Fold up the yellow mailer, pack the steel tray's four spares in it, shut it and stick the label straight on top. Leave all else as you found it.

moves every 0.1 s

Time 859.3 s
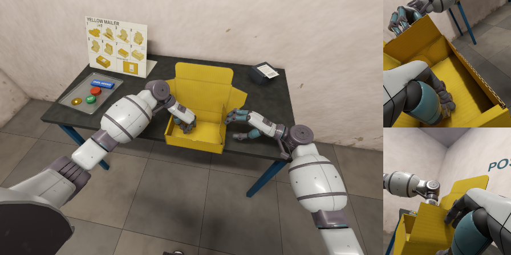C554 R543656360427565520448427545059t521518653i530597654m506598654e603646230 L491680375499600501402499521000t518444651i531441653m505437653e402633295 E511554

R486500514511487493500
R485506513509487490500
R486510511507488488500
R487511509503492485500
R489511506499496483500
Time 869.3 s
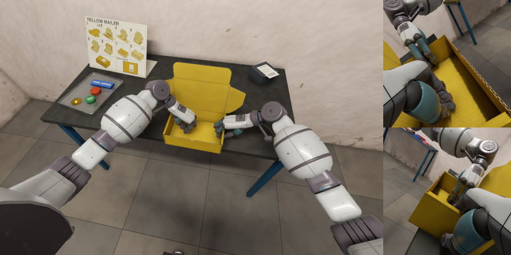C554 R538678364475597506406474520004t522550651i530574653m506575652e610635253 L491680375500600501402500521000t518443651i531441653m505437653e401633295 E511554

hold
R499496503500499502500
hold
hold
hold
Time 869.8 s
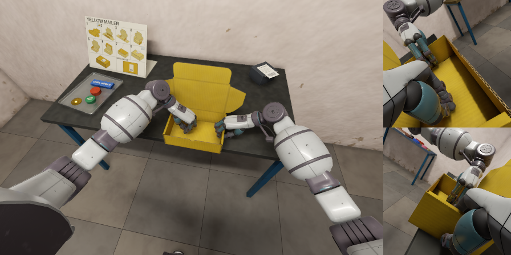C554 R538678364471595506407470520004t522550651i530574653m507576652e610635253 L491680375500600501402500521000t518443651i531441653m505437653e402633295 E511554

R497497502499500496500
R496498503498500490500
R495497503498500488500t503525489m500493497
R495498503498500488500
R495499503497500487500
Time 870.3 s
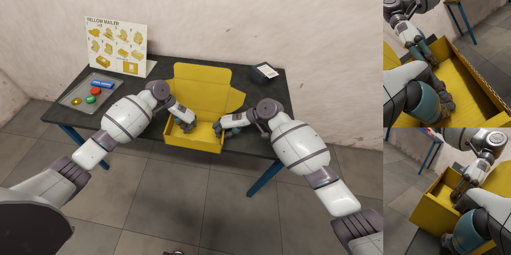C554 R538679364485599503403484521004t522550651i530574653m506575652e611632258 L491680375500600501402500521000t518443651i531441653m505437653e402633295 E511554

R496500503497500487500
R496502503497500487500
R496503503497500486500
R496504503497500486500
R496505503497500487500
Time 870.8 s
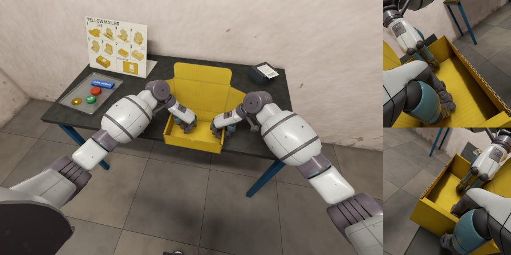C554 R537679364511599498403512521003t522549652i530572653m506573651e610628267 L491680376500600501402500521000t518443651i531441653m505437653e402633295 E511554

R497505502498500492500
R499504502t503528487i500487495m500496498
hold
hold
L499495498t507479490i498511494m501506497
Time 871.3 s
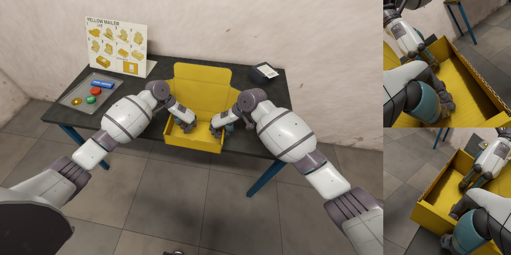C554 R537679364518598496404518521004t522548652i530572652m506573650e609627270 L491680375500600501402500521000t518443651i531441653m505437653e402633295 E511554

L498476497499499500500t505505500i499491501m500487501
L498458499t503535504i499464504m499466502
R500504501500500499500 L497453498499498500500t502544504i499454503m499462502
L497456497t502540502i499470501m501472500
R500504500500500500500 L493457499499498500500t501521499i499483498m501487499e494491507
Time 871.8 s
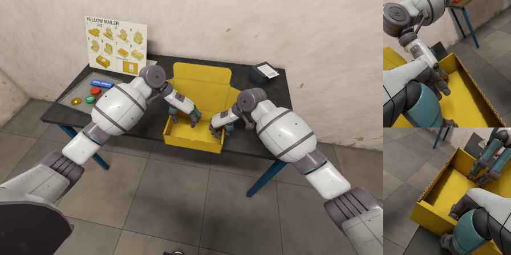C554 R537679364518598496404519521004t522549652i530572652m506573650e609627269 L490661373500600500402500518061t521481654i531400656m505399656e397629297 E511554

R499501500501500505500 L483461505499497500500
R499499502502500510500 L471470509499496500500
R502499508502500509500 L461477513499495500500
R505499516501500505500 L456483515500494500500
R506501521t503528488i499485495m500492497 L453487516499493500500
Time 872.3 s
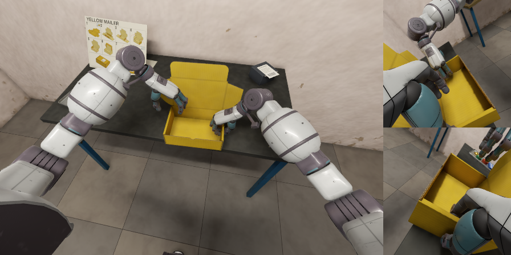C554 R537678368507600499403507521004t521550651i530573653m506575651e609628268 L474644378500600501401500510074t521489653i530394655m505395655e388622298 E511554

R507502522 L453488517499493500500
R504503514 L454487517499494500500
R502501505 L455487516500494501500
L454486515500494501500
L457487514500494501500
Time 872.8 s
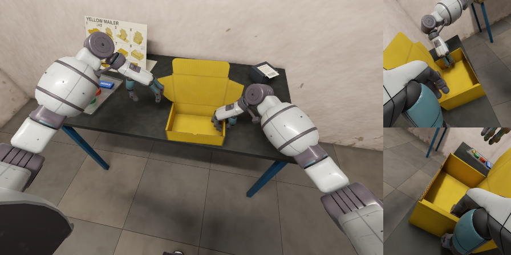C554 R539678374506600499402506521004t521550652i530573653m506575651e607626272 L447635387500600500400500498074t521489653i530394655m505395655e376615296 E511554

L473492510500496500500
hold
L500502500
hold
hold
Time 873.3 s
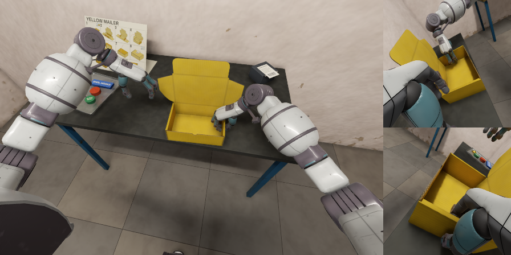C554 R539678374506600499403507521004t521550652i530573653m506575652e607626272 L443634389500600500400500495074t521489653i530394655m505395655e373612295 E511554

hold
R499501499
R499501498 L501501499
hold
L500501499
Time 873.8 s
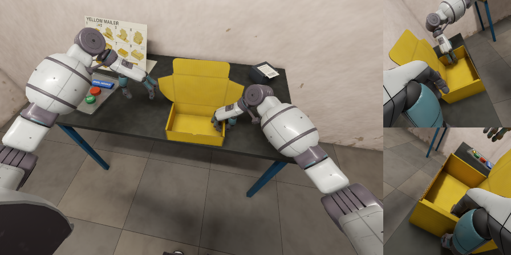C554 R539678373506600499403507521004t521550652i530573653m506575651e608627271 L443634389500600500400500495074t521489653i530394655m505395655e373612295 E511554

hold
Rt505527488m500490496
B501501500
B502504500
B505508500
B508513500
